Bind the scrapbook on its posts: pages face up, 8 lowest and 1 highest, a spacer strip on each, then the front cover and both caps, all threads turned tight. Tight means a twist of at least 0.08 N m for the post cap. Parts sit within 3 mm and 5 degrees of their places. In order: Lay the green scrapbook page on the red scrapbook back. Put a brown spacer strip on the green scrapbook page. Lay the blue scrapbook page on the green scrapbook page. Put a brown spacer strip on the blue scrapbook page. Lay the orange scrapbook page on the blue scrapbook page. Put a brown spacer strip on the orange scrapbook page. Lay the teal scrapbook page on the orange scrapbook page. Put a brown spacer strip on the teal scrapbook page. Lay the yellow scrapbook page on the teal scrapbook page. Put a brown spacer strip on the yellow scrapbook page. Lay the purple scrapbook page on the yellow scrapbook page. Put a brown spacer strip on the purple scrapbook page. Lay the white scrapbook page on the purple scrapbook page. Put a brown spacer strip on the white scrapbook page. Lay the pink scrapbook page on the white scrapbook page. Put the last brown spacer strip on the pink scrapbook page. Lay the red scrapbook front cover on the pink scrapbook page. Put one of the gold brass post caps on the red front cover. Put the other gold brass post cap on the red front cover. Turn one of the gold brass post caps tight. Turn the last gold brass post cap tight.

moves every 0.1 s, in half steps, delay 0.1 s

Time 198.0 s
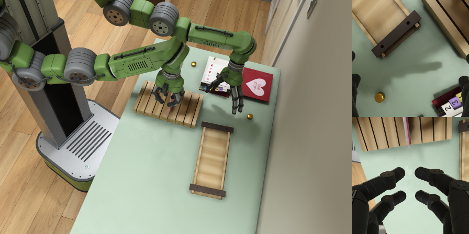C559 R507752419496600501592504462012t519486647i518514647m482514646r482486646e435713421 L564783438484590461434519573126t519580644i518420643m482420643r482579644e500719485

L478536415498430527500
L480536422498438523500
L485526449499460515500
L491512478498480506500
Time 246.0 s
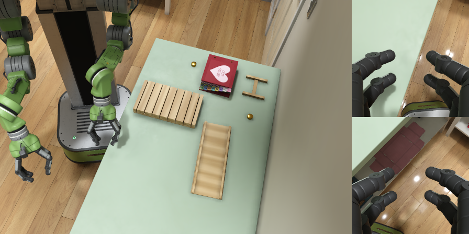C559 R398777356526583450411500454040t519472646i518528647m482528646r482472647e365759454 L449786393503583444400501495040t518528647i518472647m482472647r482528647e455759500

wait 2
L501500503
hold
B500500503
B499500511
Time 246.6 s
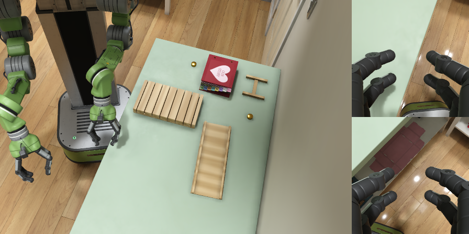C559 R398777356526583450411500454040t519472646i518528647m482528646r482472647e365759454 L449786393503583444400500496040t518528647i518472647m482472647r482528647e455760501

B498500525
B498501539
B497501551
B496501560
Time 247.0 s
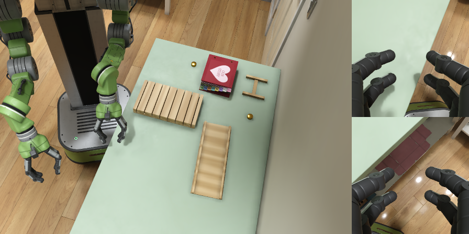C559 R408777356529583452414500448040t519472646i518528647m482528646r482472647e370759452 L457786397507583445401501489040t518528647i518472647m482472647r482528647e456760505

B495502567
B495502571
B495501573
B496501572
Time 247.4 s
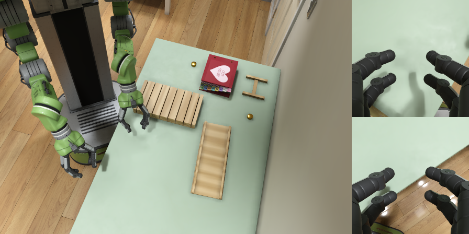C559 R440777363538583459426500432040t519472646i518528647m482528646r482472647e383759449 L480786412517583447405500469040t518528647i518472647m482472647r482528647e457760518

B496501568
B496501562
B496501553
B497501541
